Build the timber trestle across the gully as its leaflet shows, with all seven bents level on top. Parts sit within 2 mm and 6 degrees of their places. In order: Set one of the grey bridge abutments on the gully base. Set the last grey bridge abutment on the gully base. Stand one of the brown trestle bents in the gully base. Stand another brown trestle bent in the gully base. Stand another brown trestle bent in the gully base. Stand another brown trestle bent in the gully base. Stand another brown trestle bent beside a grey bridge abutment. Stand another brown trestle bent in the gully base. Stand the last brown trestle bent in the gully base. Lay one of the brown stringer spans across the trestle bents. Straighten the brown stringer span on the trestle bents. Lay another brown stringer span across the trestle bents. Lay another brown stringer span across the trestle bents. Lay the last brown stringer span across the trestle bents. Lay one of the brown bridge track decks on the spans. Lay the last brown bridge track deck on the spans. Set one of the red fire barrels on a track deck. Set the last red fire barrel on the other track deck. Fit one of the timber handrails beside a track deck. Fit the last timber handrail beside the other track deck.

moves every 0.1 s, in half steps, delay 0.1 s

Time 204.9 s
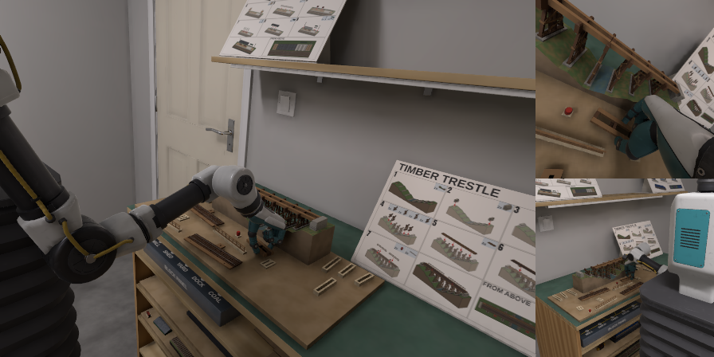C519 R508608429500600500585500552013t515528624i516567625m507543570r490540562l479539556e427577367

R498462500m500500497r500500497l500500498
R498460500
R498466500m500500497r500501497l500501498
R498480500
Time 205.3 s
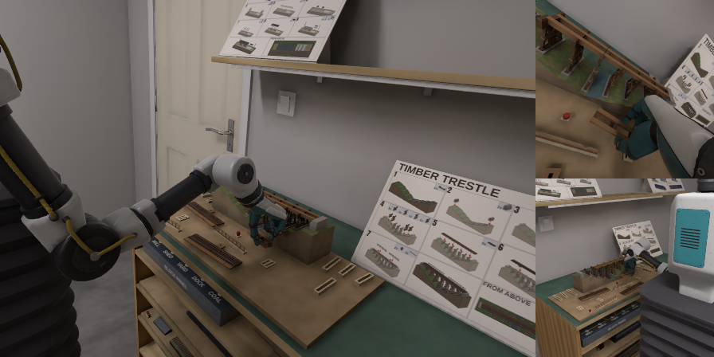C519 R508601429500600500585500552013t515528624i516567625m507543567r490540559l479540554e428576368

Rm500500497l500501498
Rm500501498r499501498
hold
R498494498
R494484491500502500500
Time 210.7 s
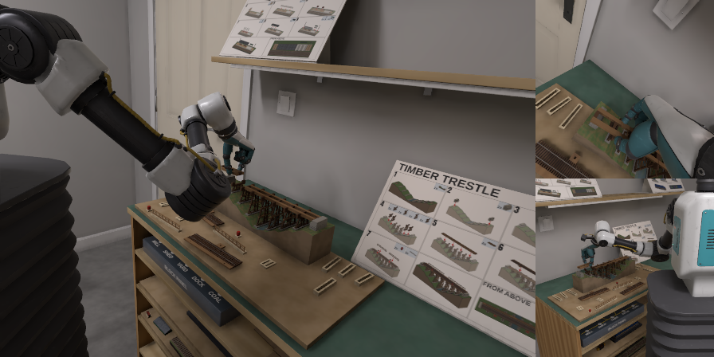C519 R484576485497600503570500572014t516528624i516568625m507545562r490543555l478542551e472556391

R519524495
R504516499
hold
R498498500
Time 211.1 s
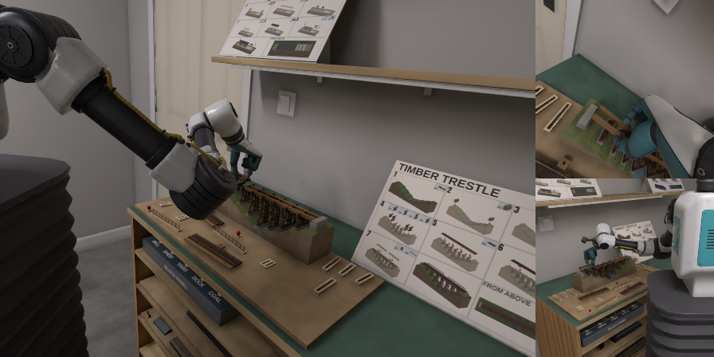C519 R489580484497600503573500568013t518529624i515568625m507545562r490543556l478542551e474553388

Rt500514496
hold
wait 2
R496498503
Rt499514496
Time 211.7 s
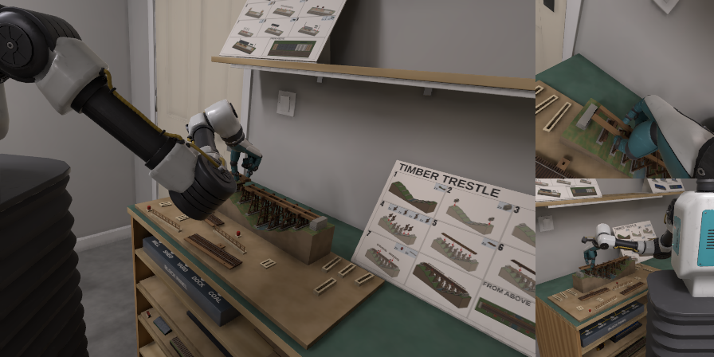C519 R489580484497600503573500568013t517528624i515568625m507545562r490543556l478542551e474553388

R496498503
hold
hold
hold
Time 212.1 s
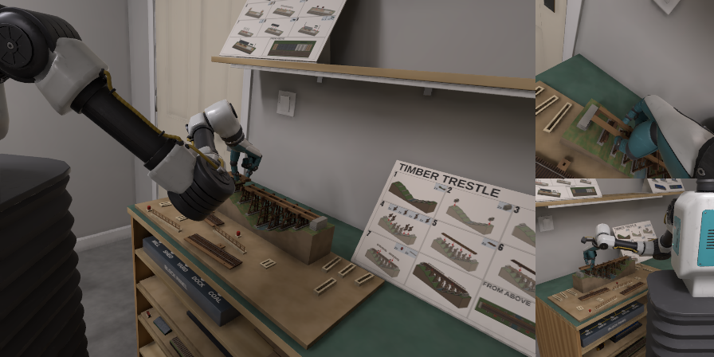C519 R489580485497600503573500568013t516528624i515568625m507545562r490543556l478542551e474554388

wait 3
R498498500502498498500
R498500500502492498500
R498502498504490497500
R498500498502492498500
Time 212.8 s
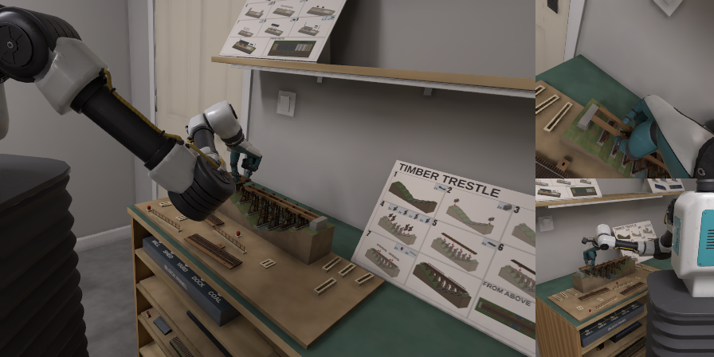C519 R489581485498600503571499570013t516528624i515568625m507545562r490543556l478542551e474554387

hold
Rt499514496i503484496
hold
hold
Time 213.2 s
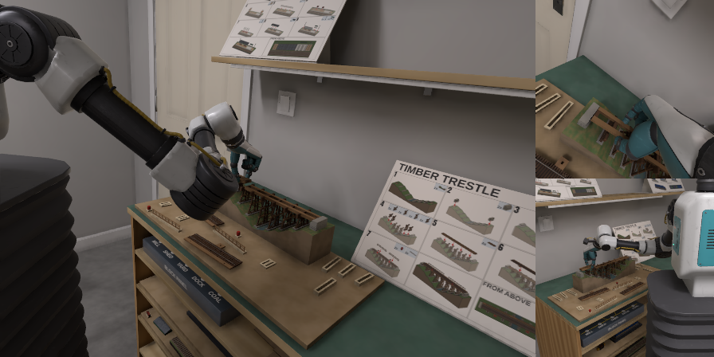C519 R489581485499600504569498572013t515528624i515568625m507545562r490543556l478542551e475552386

R498498500
R498502500
R498504500
R498504500
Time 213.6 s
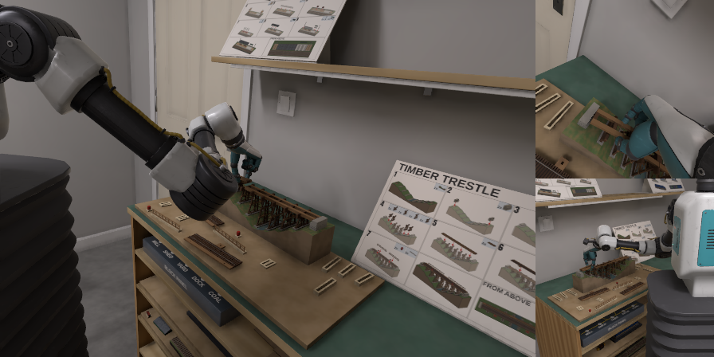C519 R489581485499600504569498572013t514529624i516568625m507545562r490543556l478542551e475552386

R498502500
R498502500t503514496
R498502500
R498504500
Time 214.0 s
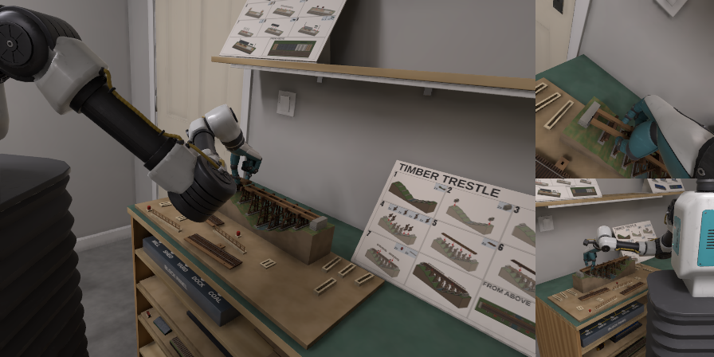C519 R489583485499600504569498572013t514528624i516568625m507545562r490543556l478542551e474553386

R498504500
R498506500
R498506500
R498506500
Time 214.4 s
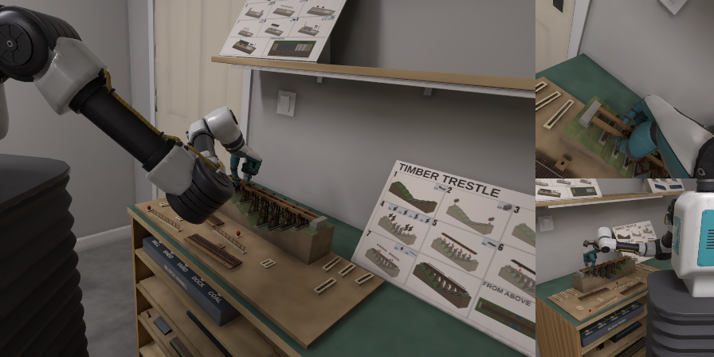C519 R489584485499600504569498572013t515528624i516568625m507545562r490543556l478542551e474554386

R496504499
hold
hold
R498502500
hold
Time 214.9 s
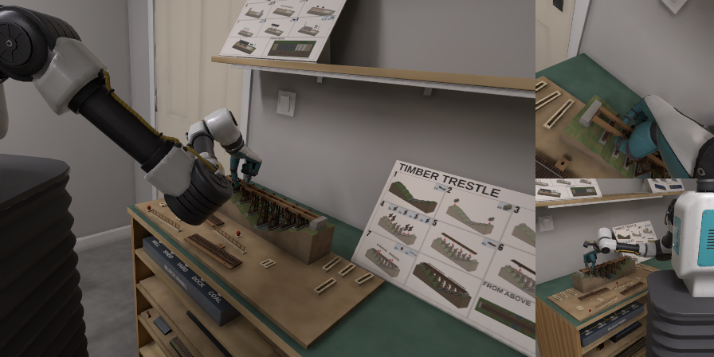C519 R489585485499600504569498572014t515528624i516567625m507545562r490543556l478542551e473555386

R498498500
hold
hold
R496498501
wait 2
R498492500
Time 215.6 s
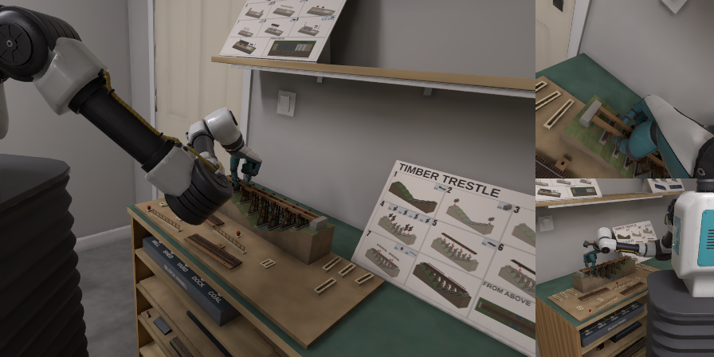C519 R489584485499600504569498572014t515528624i516568625m507545562r490543556l478542551e473555386

R496484501
R498480500
R498480500
hold
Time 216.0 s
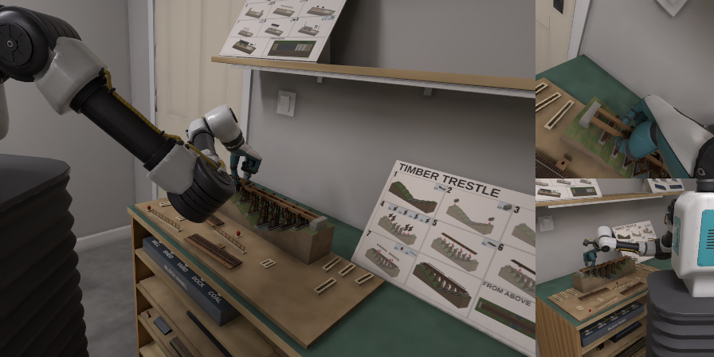C519 R489582485499600504569498572014t515528624i516568625m507545562r490543556l478542551e474554386

hold
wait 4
R498496500500502500500
R498496500500508500500
R498496500500510500500
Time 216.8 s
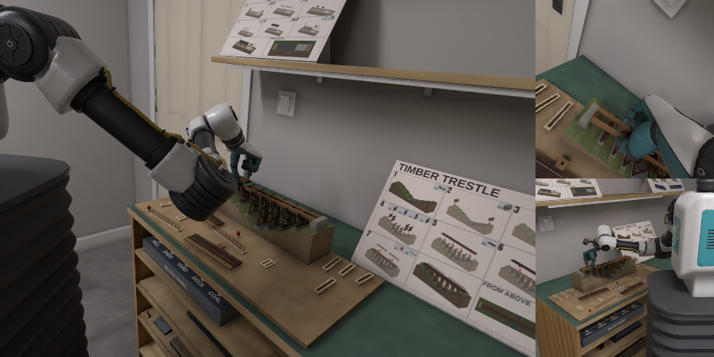C519 R489581485499600504570498571014t515528624i516568625m507545562r490543556l478542551e475553386

hold
hold
hold
R498498500
R498500500
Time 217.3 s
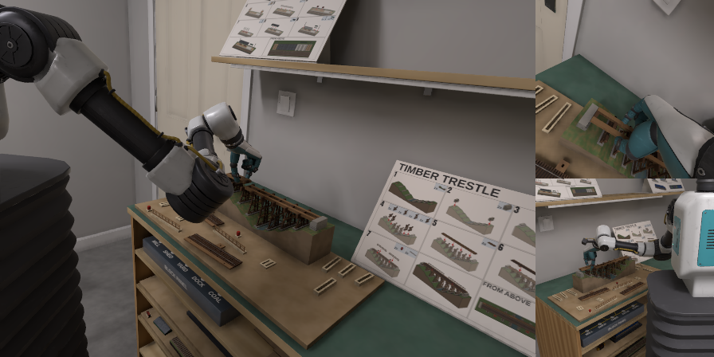C519 R489581485499600504573498569014t515528624i516568625m507545562r490543556l478542551e473555387

hold
R498502500
hold
R498502498
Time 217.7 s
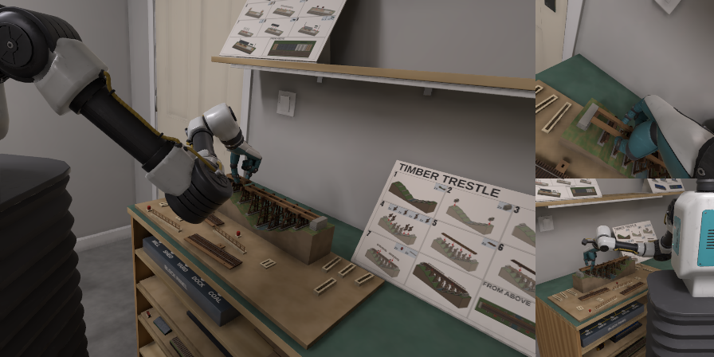C519 R489582485499600504573498569014t515528624i516568625m507545562r490543556l478542551e473555387

R498502498
R498504500
R498506500
R496506501
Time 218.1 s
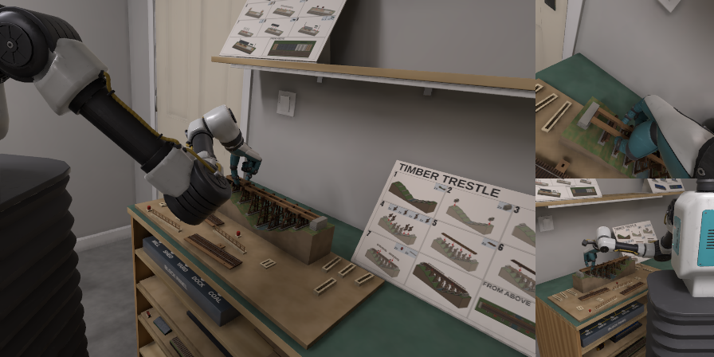C519 R489583485499600504573498569014t515528624i516568625m507545562r490543556l478542551e472556387

R496506501
R496506501
R498504500
hold
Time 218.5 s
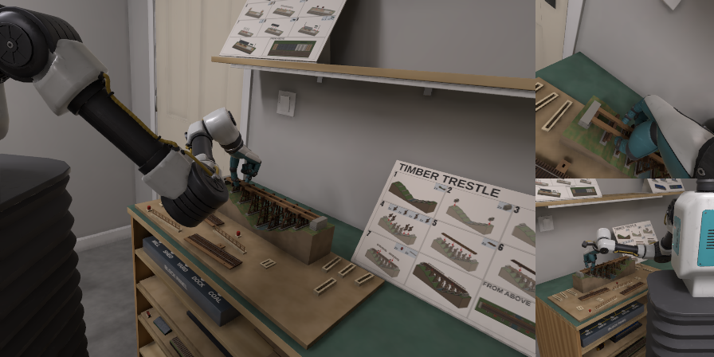C519 R489585485499600504573498569014t515528624i516568625m507545562r490543556l478542551e471557387

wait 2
Rt501508498i501491498
Rt500501500i500499500
Rt500498500i500502500
Rt500496500i500504500
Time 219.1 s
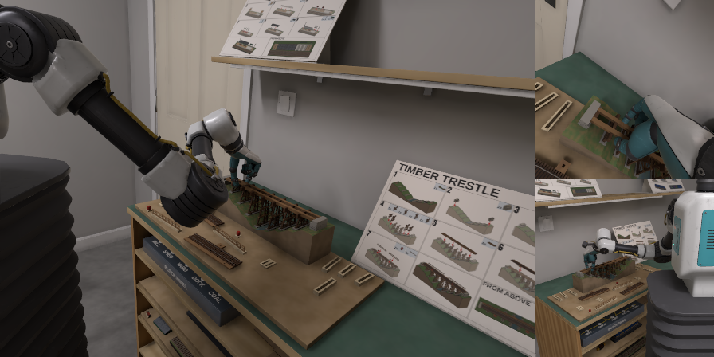C519 R489585485499600504573498569015t515527624i516569625m507545562r490543556l478542551e471557387

Rt500496500i500504500
Rm500500501
Rt500497500m500499505r500499502l500499501
Rm500499506r500498506l501498505
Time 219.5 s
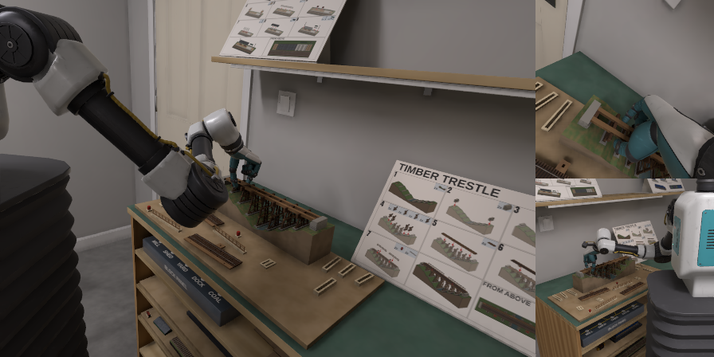C519 R489585485499600504573498569021t515523624i516573625m507545563r490543556l478542551e471557387

Rt500498500m500500506r500498504l500498504
Rm500500506r500499506l501499506
R498496500t500499501m500499505r500499505
Ri499501500r500499505l501499504
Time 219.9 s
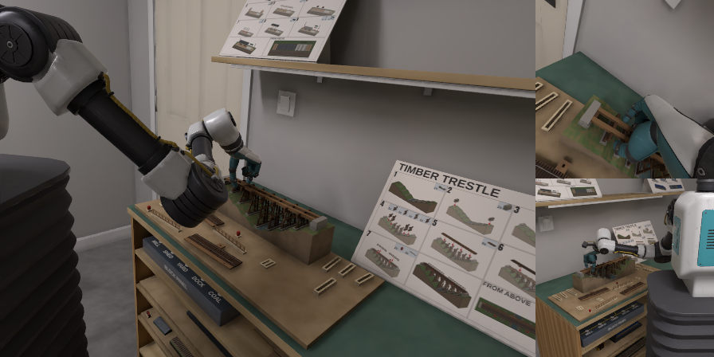C519 R489585485499600504573498569023t515521624i516573625m507544571r490541563l479540557e471557387

R498492500m500500502r500500502l500500502
R498486500r500500501l500500501
R498478500
R496474499
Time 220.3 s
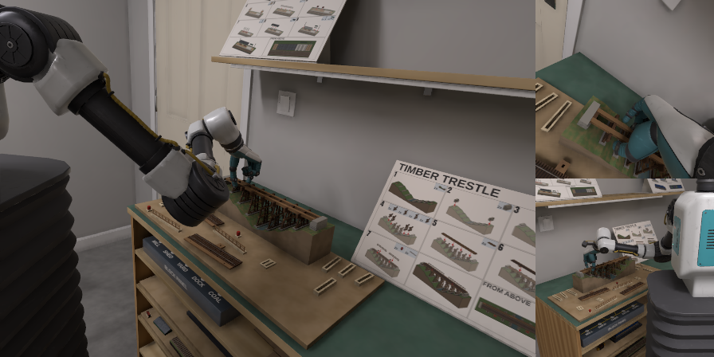C519 R489584485499600504573498569024t515520625i515574625m507544574r490540566l479539560e471557387

R496476499
hold
R498494500
hold
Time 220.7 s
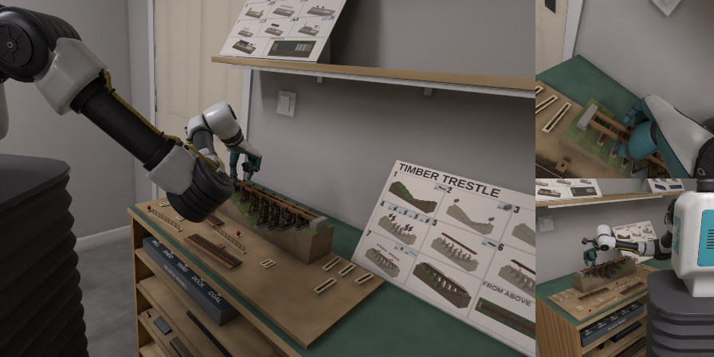C519 R489581485499600504573498569024t515520625i515574625m507544574r490540566l479539560e473554387

hold
Rt500499500i500501500
Rt500493501i500508502
Rt500482501i500519501
Rt500474499i500523499
Rt500476497i500522496
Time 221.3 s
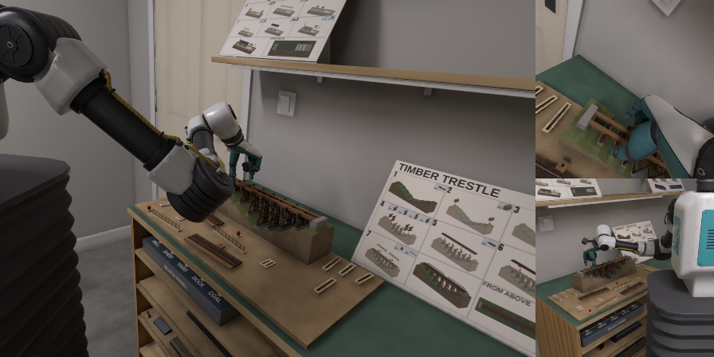C519 R489581485499600504573498569044t515508626i515588627m507544574r490540566l479539560e473554387

hold
Ri501506499
hold
hold
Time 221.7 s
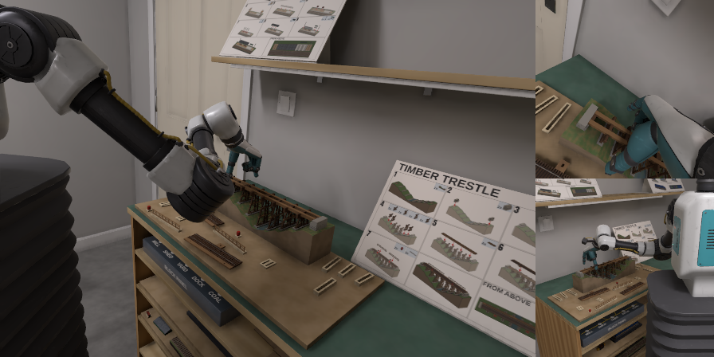C519 R489581485499600504573498569072t515489623i515606623m507544574r490540566l479539560e473554387

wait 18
Rt500502501i499497501
R494496503500494500500t500515501i499483500
R489496506500486500500t501516499i500484500
R481496509502476498500i500488495
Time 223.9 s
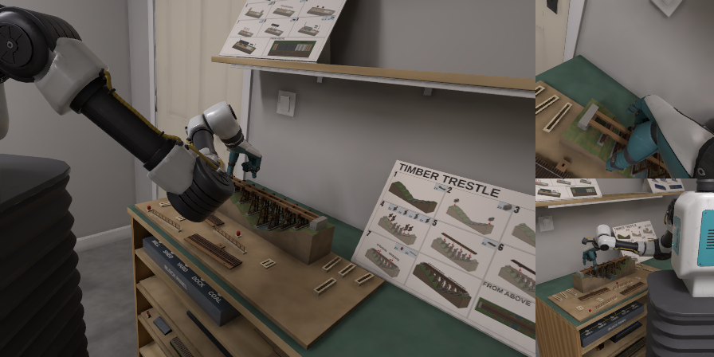C519 R488581485498600504571498570056t515498625i515593625m507544574r490540566l479539560e474554387

R478498512502468498500t500508493i501488483
R474498514500462498500t500511485i501489484
R474496514500458500500t500510486i501491490
R474494514502458500500t501511490i501490498
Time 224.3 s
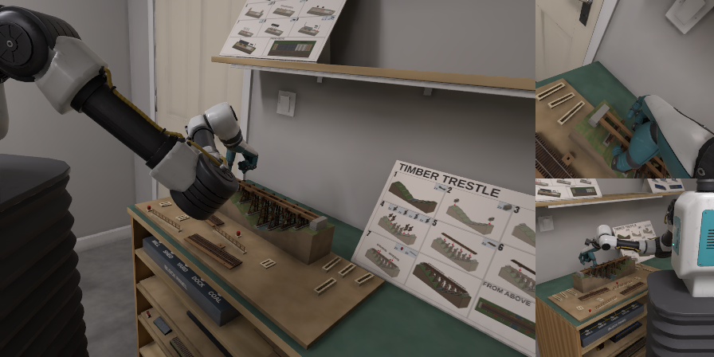C519 R484581487499600504554497584032t516513613i516577608m507544574r490540566l479539560e475552386

R476494512502458500500t501511496i501488500
R475496510502458500500t501511499i501488500
R477496510502458500500t501509500i501495500
R479498507502458500500i501496500
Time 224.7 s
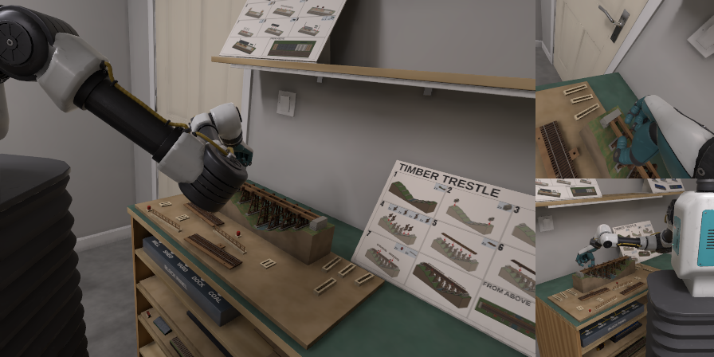C519 R480580490498600504528496596013t517526607i518563608m507544574r490540566l479539560e479547384

R483498505500458500500t500506500
R482498503500458500500t499496499i500496499
R484496501502458500500t500499500i500499500
R484498499502458500500t501499499i500499499
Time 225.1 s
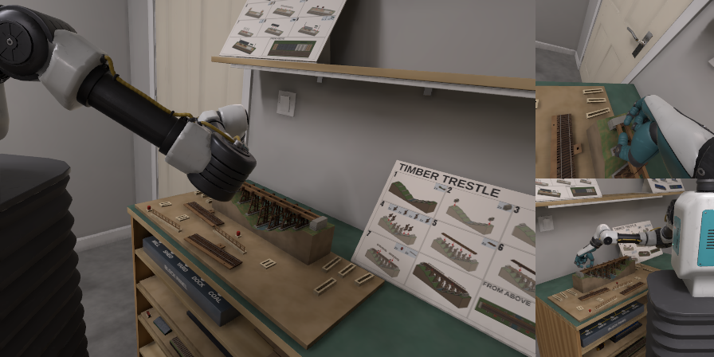C519 R477580491497600504500496600008t517529606i518560608m507544574r490540566l479539560e483542384

R485498496500458500500t501505498i501496498m500500498r500500498l500500499
R487498494500458502500t500501500i500500499m499500500r499500500l501500500
R486496490502458502500t500503499i500498499m500500499r500500499l500500499
R488496488502458500500t500501501i499503502m500500501r500500501l500500501
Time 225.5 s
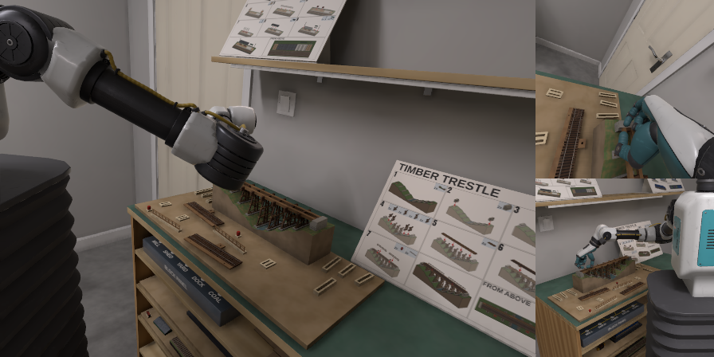C519 R474581490496600504472495596004t518532606i519558606m506544573r490540565l479539559e486536385

R488498486500458500500
R489496484500456500500i500502501
R491496481500458500500i500501500
R493496479502458500500
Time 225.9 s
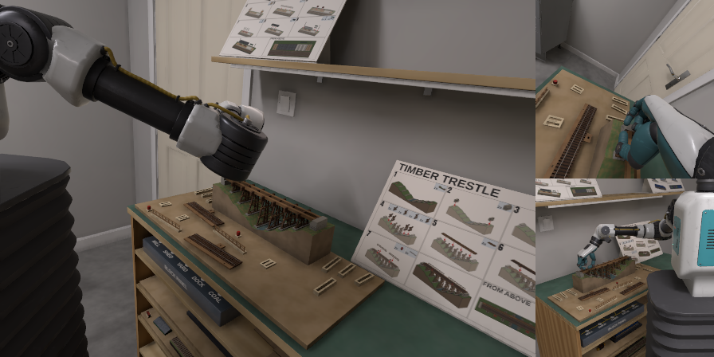C519 R472581487495600503446495584004t518533606i518560608m506544574r490540566l479539560e487533386

R492498477500458502500
R494498473500456502500
R493498471500458502500
R495498468500458500500
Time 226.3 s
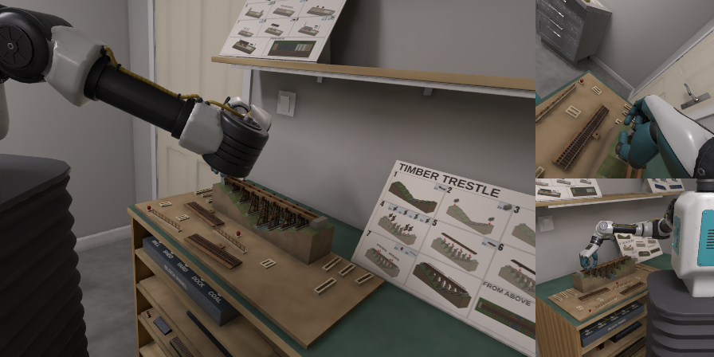C519 R471581482493600503424493565004t518533606i518561608m506544574r490540566l479539560e488531388

R495498466500458500500
R496498464500458500500
R496500462500458500500
R498502460500458502500
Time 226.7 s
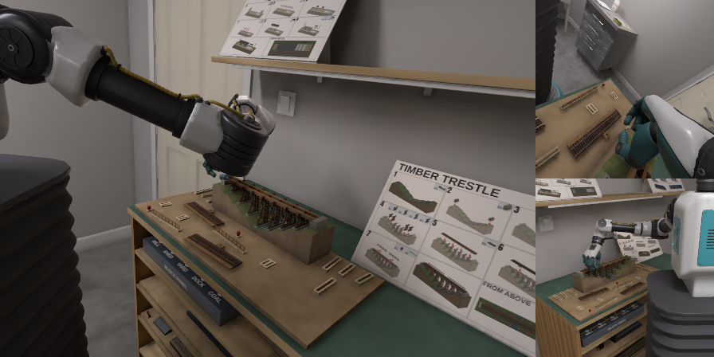C519 R471581475493600501409493541004t518533606i518561608m506544574r490540566l479539560e488531389

R497504458500458502500
R497504456500456500500
R497506454500456500500
R498510450500458500500
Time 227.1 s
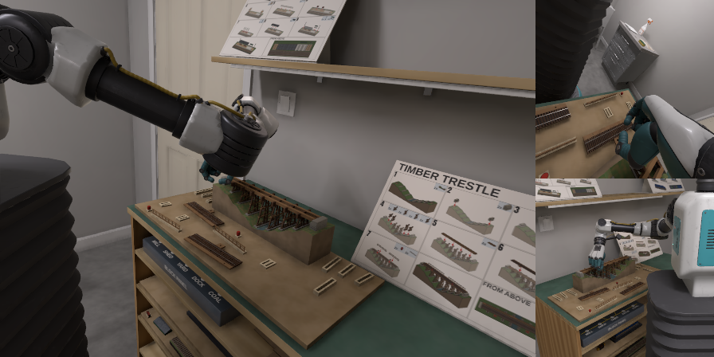C519 R471582467492600500401492513004t518533606i518561608m506544574r490540566l479539560e487532389

R498514448498460502500
R499516445498458502500
R501518441498458500500
R502524439500458500500
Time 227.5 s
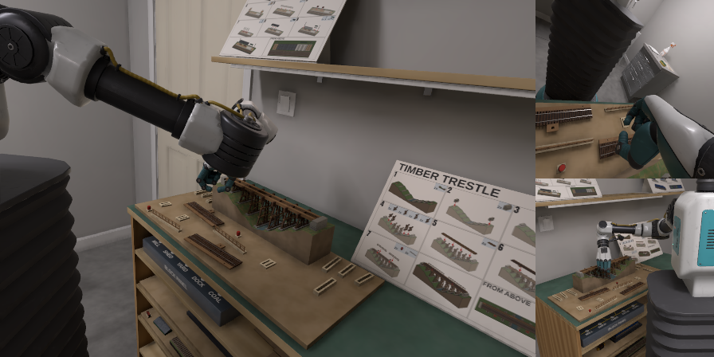C519 R471586457491600498401491485004t518533606i518561608m506544574r490540566l479539560e487532388

R504528437500458500500
R505534432498458502500
R509538430498458500500
R515544429498458500500
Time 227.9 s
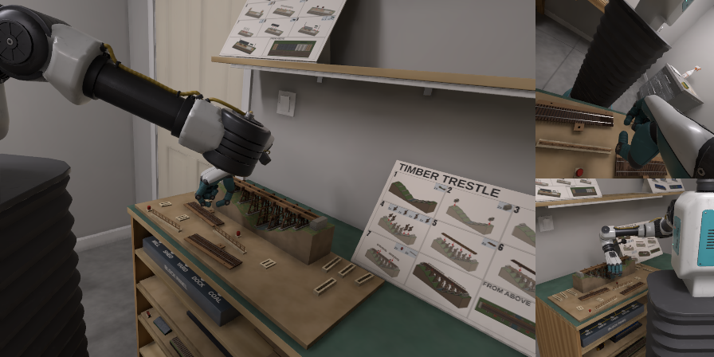C519 R472592444492600495410491458004t518533606i518561608m506544574r490540566l479539560e488530385

R517546428498458500500
R516544437498464502500
R514536447500472502500
R509530466500484500500
